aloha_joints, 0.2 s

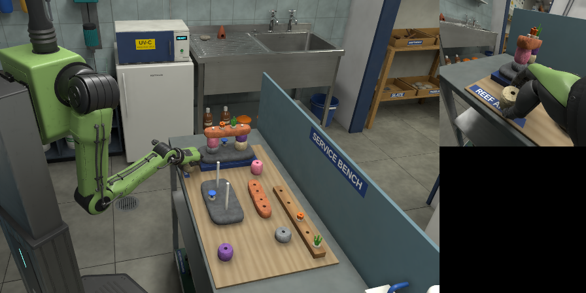R joints -11 -5 111 -45 20, 481 -112 900, 33 28 -90, 92 -31 24, 49, tips 15 12 124, 23 76 125, 6 75 125, -10 40 65. Torso joints 821. Base. Camera -389 -955 1767, 66 52 -54, 64 -77 4
[-0.196, -0.086, 1.940, -0.789, 0.355, 0.51, 0.015, 0.012, 0.124, 0.023, 0.076, 0.125, 0.006, 0.075, 0.125, -0.010, 0.040, 0.065, 0.821, 0.000, 0.000, 0.000]

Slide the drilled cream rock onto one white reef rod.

[-0.196, -0.086, 1.940, -0.788, 0.355, 0.34, 0.017, 0.040, 0.119, 0.023, 0.063, 0.122, 0.005, 0.063, 0.121, -0.010, 0.040, 0.062, 0.821, 0.000, 0.000, 0.000]
